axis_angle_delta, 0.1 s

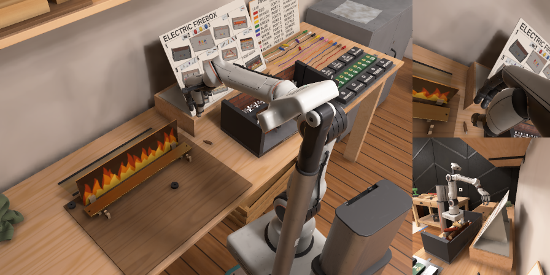R 595 45 227, 2 -1 -100, 99 -14 2, 20, tips 21 46 177, 33 87 178, 9 87 178, -14 57 94, -30 55 85. Base. Camera -438 666 1199, 61 -40 -68, -54 -84 0

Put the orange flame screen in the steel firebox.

position: 0.5 5.5 0.1; rotation: 0.10 -0.06 0.99 4.0; gripper: 2.0; thumb: 0.0 0.0 0.0; index: 0.1 0.0 0.0; middle: 0.0 0.0 0.0; ring: 0.0 0.0 0.0; little: 0.0 0.0 0.0
base: 0.0 0.0 0.0
